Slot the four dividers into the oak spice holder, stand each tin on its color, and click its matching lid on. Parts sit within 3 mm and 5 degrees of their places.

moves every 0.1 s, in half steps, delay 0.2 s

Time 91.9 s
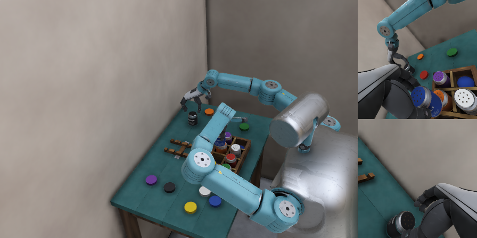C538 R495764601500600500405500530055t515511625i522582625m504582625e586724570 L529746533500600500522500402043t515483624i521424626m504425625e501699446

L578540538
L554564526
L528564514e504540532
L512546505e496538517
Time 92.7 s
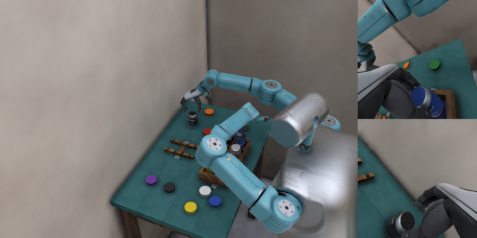C538 R495764601500600500405500530055t515511625i522582625m504582625e585723570 L549759543500600500522500402043t515483624i521424626m504425625e509706461

R500510500 L498510499
R500520498 L495522497501500498500
R500530500 L496536499e486534501
R500534500t500503500i499497500m501497500 L498542499e485550506
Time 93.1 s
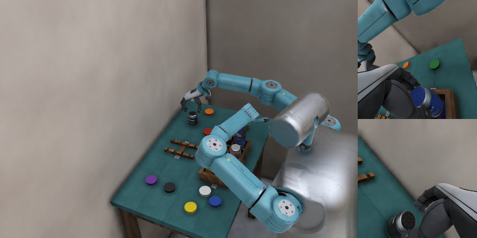C538 R495766600500600500405500530055t515511625i522582625m504582625e586724571 L549761543501600500522500402043t515483624i521424626m504425625e508708461

R500532500t500505500i499495500m501495500e503508503 L500538500e489546507
R500524500t500505500 L500528500t501490499i500507499m500503500e493534504
R500510500t500504500i500495500m500495500 L500516500t500497500i500502500m500501500
Rt500499500i500499500m500495500 L500508500t500501500i500499500m500499500
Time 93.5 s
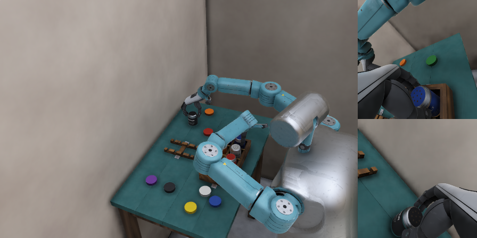C538 R495772601500600500405500530048t515515625i521578626m504578625e586726571 L548769543501600501522500402043t515483624i521424626m504425625e506716462

Rm500495500 L500502500t500501500i500498500
Rm500495500 L500500500t500501500i500498500m500498500
Rt501506499i500497500m499500500 L500486500t500502500i500498500m500497500
Rt501512498i500493499m500500499 L497466497t500503500i500497500m500497500
